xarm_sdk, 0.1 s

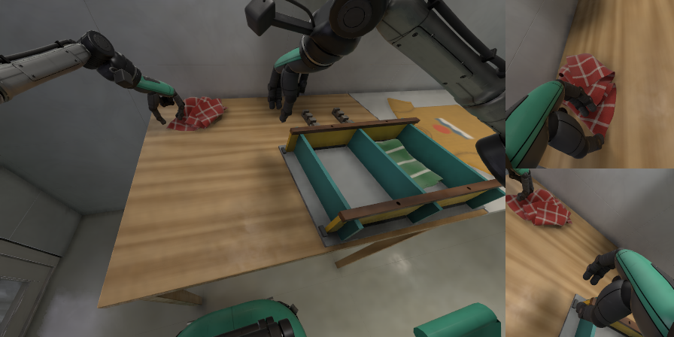R 529 -172 953, 1 0 -100, 100 -1 1, 35, tips 14 22 124, 24 72 125, 7 72 125, -10 41 66, -21 39 59. L 737 108 820, 0 0 -100, -47 88 0, 36, tips 15 -22 124, 24 -72 125, 6 -72 125, -10 -40 66, -21 -39 59. Base. Head -14 33. Camera 211 -21 1151, 62 -20 -76, -23 -97 7
right.set_servo_cartesian([529.3, -171.9, 953.0, 179.3, -0.1, 89.3])
right.set_gripper_position(313)
right.move_thumb(14.4, 21.9, 124.0)
right.move_index(23.8, 72.3, 125.1)
right.move_middle(6.6, 72.2, 125.1)
right.move_ring(-9.8, 40.5, 65.9)
right.move_little(-21.1, 39.4, 59.1)
left.set_servo_cartesian([737.1, 107.6, 819.8, 180.0, 0.0, -152.1])
left.set_gripper_position(318)
left.move_thumb(15.3, -21.5, 124.4)
left.move_index(23.7, -72.4, 125.2)
left.move_middle(6.3, -72.5, 125.4)
left.move_ring(-9.9, -39.7, 66.4)
left.move_little(-21.0, -39.5, 59.5)
base.move(0.0, 0.0, 0.0)
head.move(-13.8, 33.2)

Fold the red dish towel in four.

right.set_servo_cartesian([529.6, -171.7, 952.8, 179.4, -0.1, 89.3])
right.set_gripper_position(315)
right.move_thumb(14.6, 22.1, 124.0)
right.move_index(23.8, 71.5, 125.0)
right.move_ring(-9.9, 40.6, 66.1)
right.move_little(-21.6, 39.6, 58.9)
left.set_servo_cartesian([738.0, 113.6, 793.7, 179.7, -0.3, -153.3])
left.set_gripper_position(320)
left.move_thumb(15.4, -21.6, 124.5)
left.move_ring(-9.9, -39.8, 66.6)
left.move_little(-20.7, -39.5, 59.5)
base.move(-0.1, 0.0, 0.0)
head.move(-13.6, 33.2)
